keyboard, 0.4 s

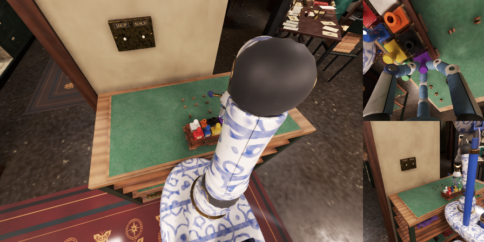R 209 540 415, 0 100 1, 71 0 70, 14, tips 0 -15 144, 13 6 144, -12 7 144. Base. Head -15 55. Camera 663, 0 82 57, 100 0 0

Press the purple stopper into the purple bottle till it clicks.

> a1 r17 z6
